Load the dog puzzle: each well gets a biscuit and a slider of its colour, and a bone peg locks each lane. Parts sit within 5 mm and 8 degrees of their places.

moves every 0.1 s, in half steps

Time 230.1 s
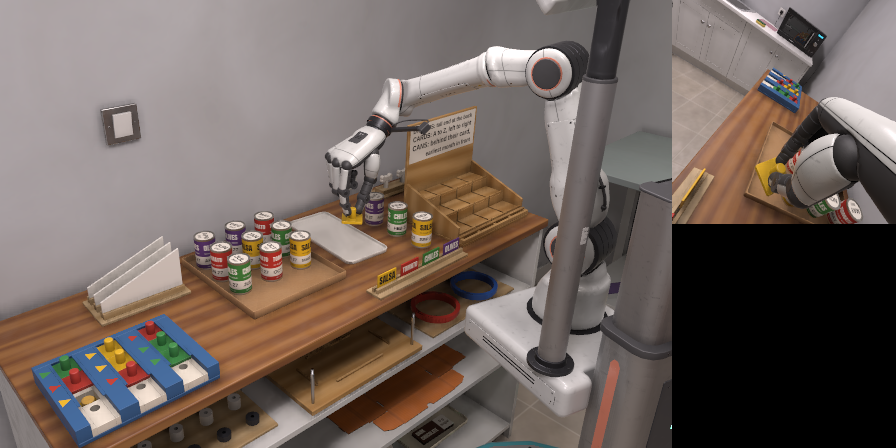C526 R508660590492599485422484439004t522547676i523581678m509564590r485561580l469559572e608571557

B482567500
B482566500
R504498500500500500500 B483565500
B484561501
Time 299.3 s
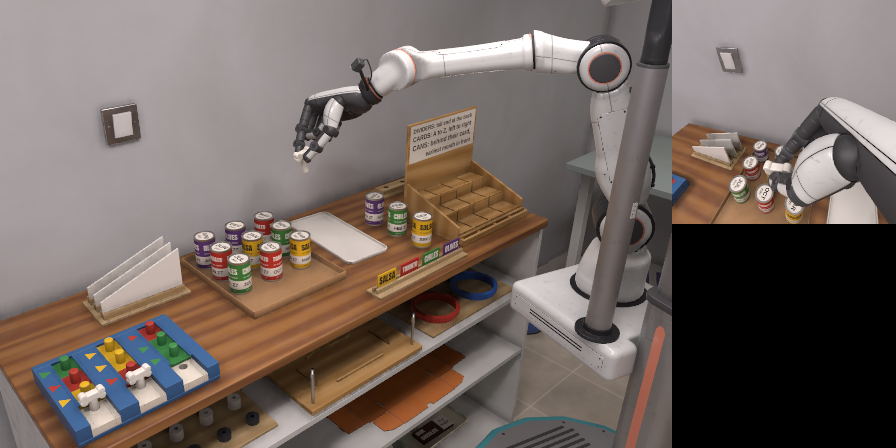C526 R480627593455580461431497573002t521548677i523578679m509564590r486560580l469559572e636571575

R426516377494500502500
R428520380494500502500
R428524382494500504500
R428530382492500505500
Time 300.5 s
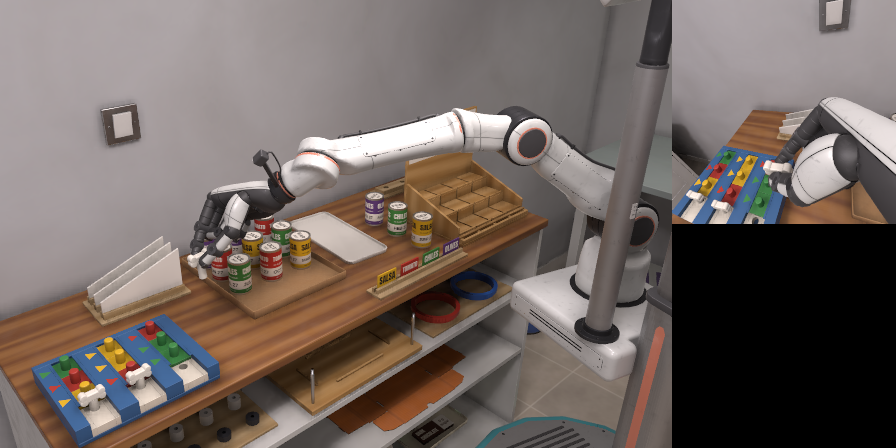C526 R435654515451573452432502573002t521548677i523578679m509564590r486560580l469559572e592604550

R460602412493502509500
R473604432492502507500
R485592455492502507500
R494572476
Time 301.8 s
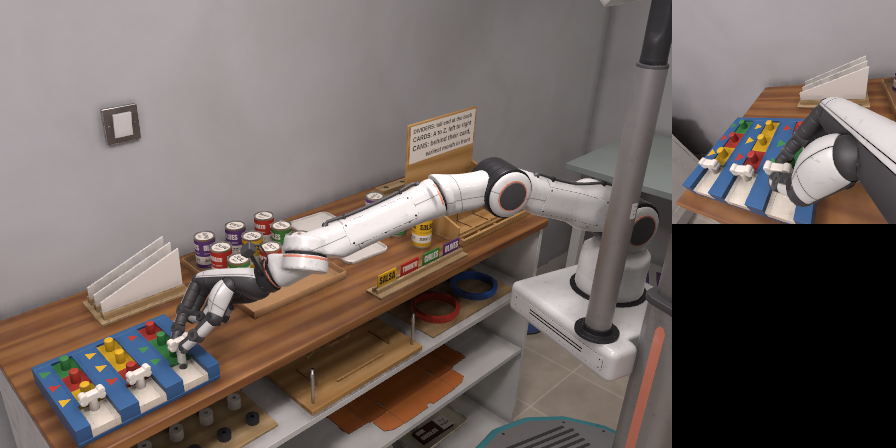C526 R428686496446567449432502574002t521548677i523578679m509564590r486560580l469559572e584625541

R504498504
R504498506
hold
hold
hold
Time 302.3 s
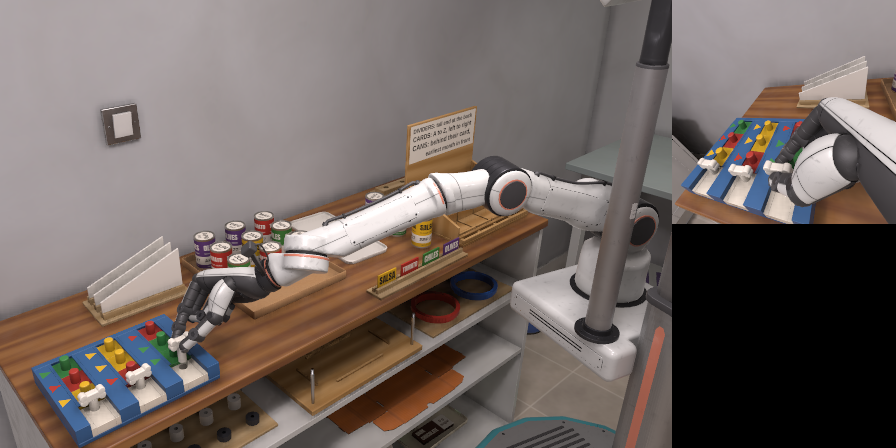C526 R428686496446567449432502574002t521548677i523578679m509564590r486560580l469559572e584624541

R504502500500504500500
R504508498500508500500
R504510498
R502508500
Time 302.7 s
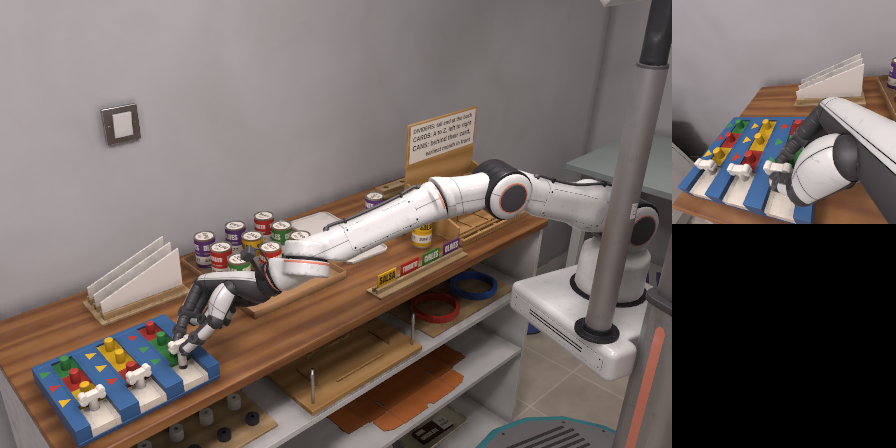C526 R428687496445567451435502576002t521548677i523578679m509564590r486560580l469559572e584626540

R502508502
R502510502
R502508502
R502508502
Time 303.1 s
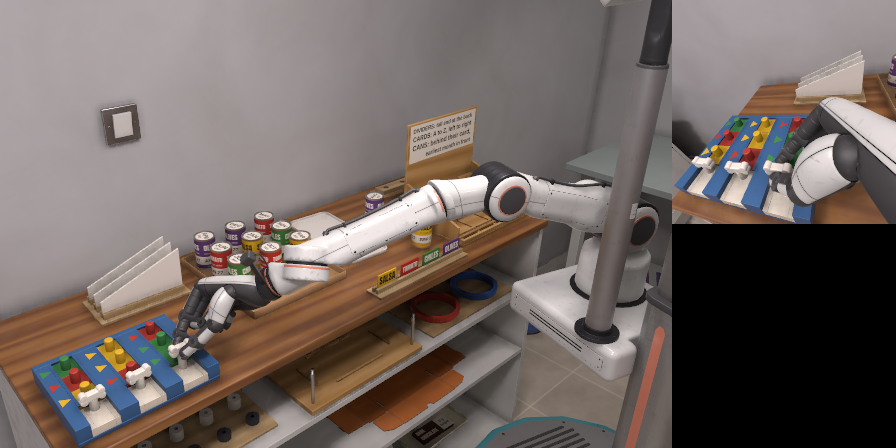C526 R428690496445567451435502576002t521548677i523578679m509564590r486560580l469559572e583627540

R504508502
R504510502
R502508502
R502508502
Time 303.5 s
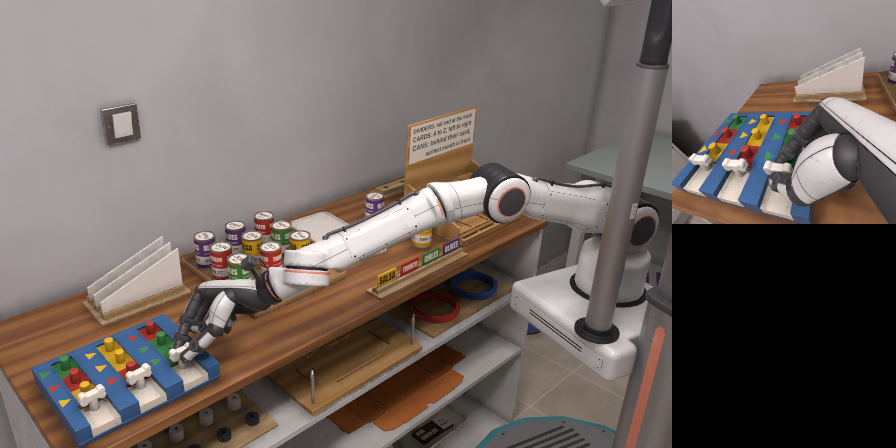C526 R428692496445567451435502576002t521548677i523578679m509564590r486560580l469559572e583628540

R502504502
R504502502
hold
hold
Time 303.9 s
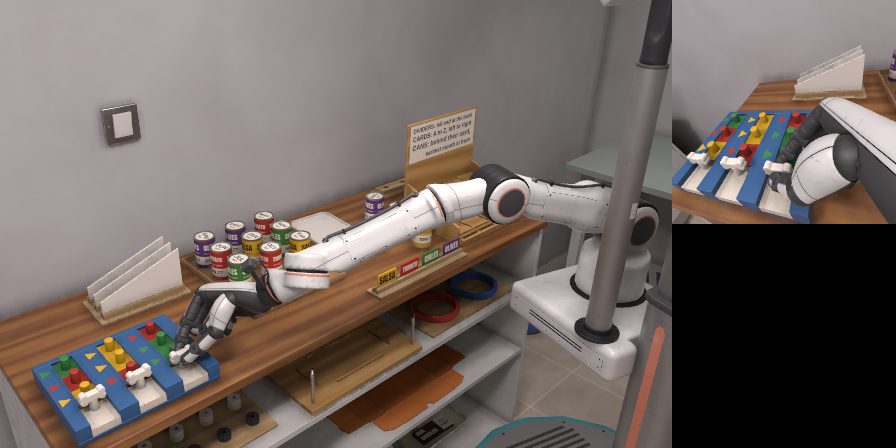C526 R428693496445567451435502576002t521548677i523578679m509564590r486560580l469559572e583628540

hold
R502496502t501506499i501495499
Rt500499500i500499500
R502496502i500501500
Rt500498500i500501500
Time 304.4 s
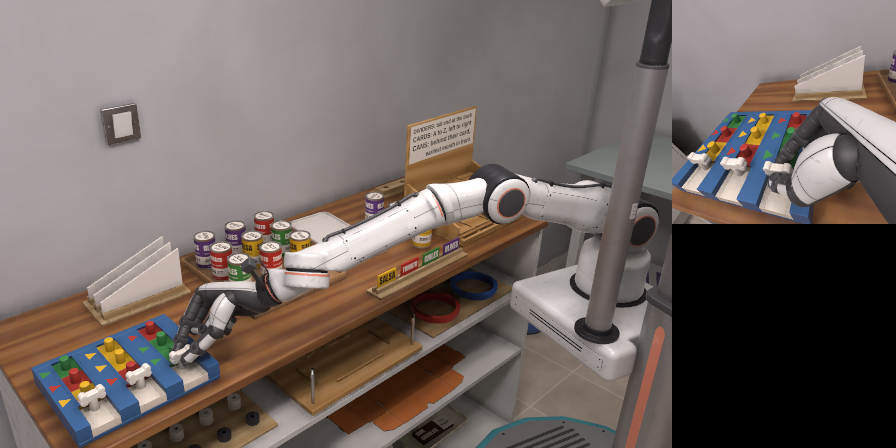C526 R428693496445567451435502576004t521546677i523579679m509564590r486560580l469559572e583628540

R504492502t500499500i499503500
R504488500t500498500i499504500
R504478498t500493499i498514499m500498504r500500504l501498505
R506472498t500488500i498518500m500499505r500498505l500498504
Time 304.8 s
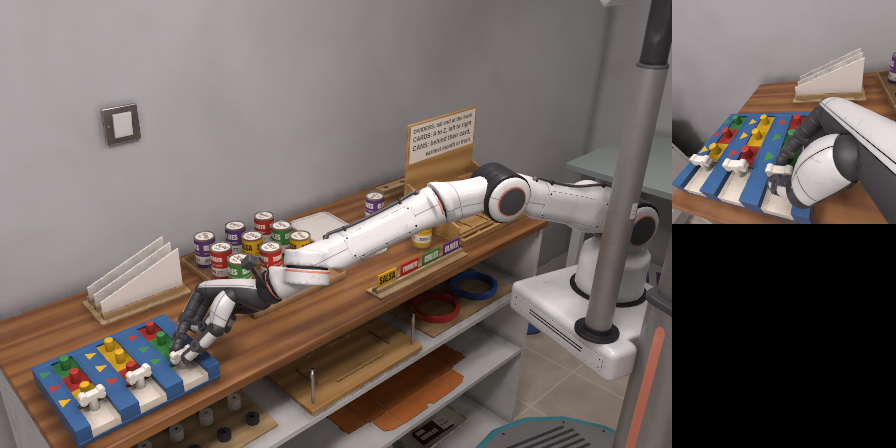C526 R428691496445567451435502576009t521543677i522584678m509563591r486560581l469558573e583627540

R506466500t500485500i499519500m500498510r500496506l501498508
R506466502t500483500i500516500m500500507r500498507l500499505
R508454499t500483500i500515500m500500504r500499506
R514440499t500483500i500516500m500500503r500501505l500500502
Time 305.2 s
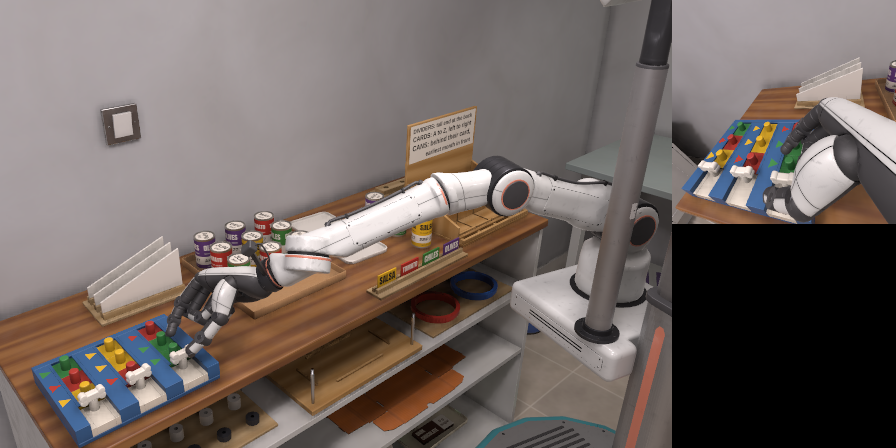C526 R429683495445567451435502576041t521523677i521608678m509562600r486557589l469556580e585623540

R528422498t500487500i500513500m499500505r500500503l501500502
R546410497t500494500r500500503l501500502
R568410496t501500500m500500503l501500502
R584424492
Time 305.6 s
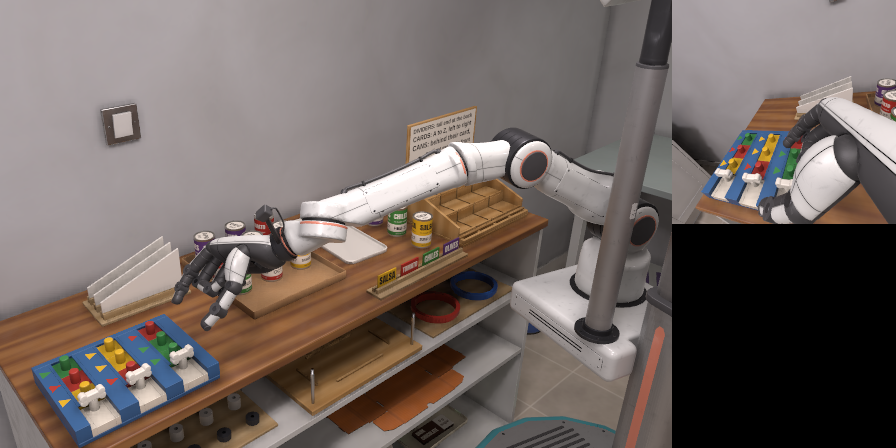C526 R438665495444567451435502576058t521511677i521620678m509562605r486557593l470556583e593607541

R588444492l500499502
R582460493
R568480494
R550492495
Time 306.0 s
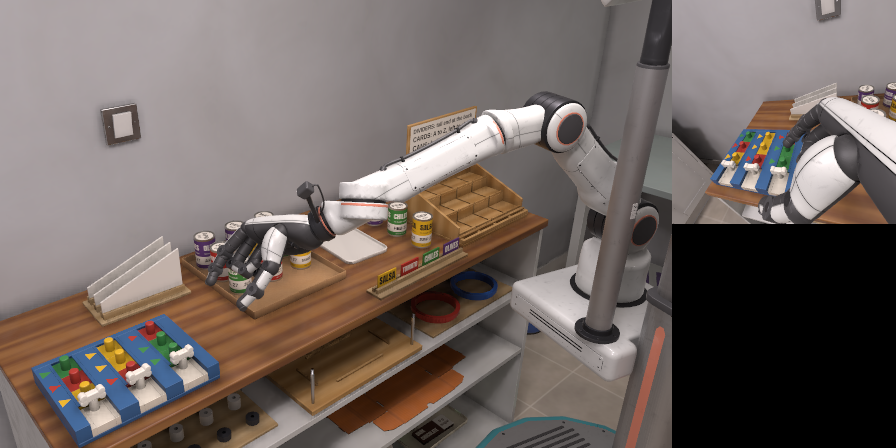C526 R455655493444567451435502576057t522513677i521620678m509562605r486557594l469555585e607591544

R526502498
hold
R502502502
hold
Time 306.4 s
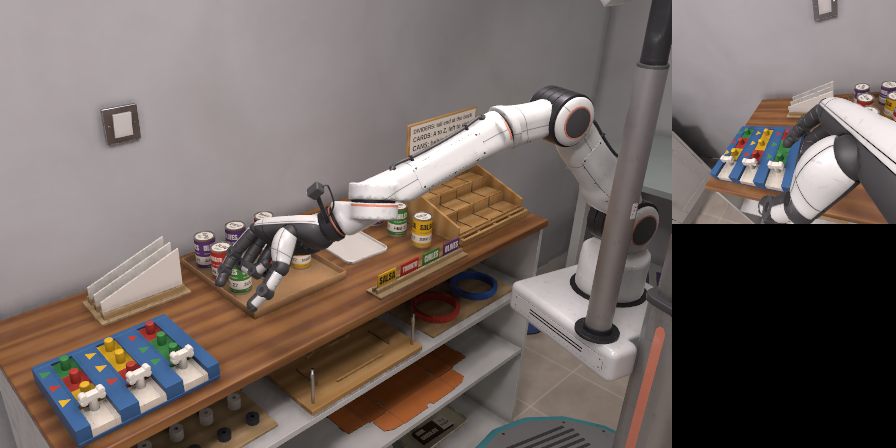C526 R458656492445567451435502576057t522513677i521620678m509562605r486557594l469555585e609589544

hold
hold
hold
hold
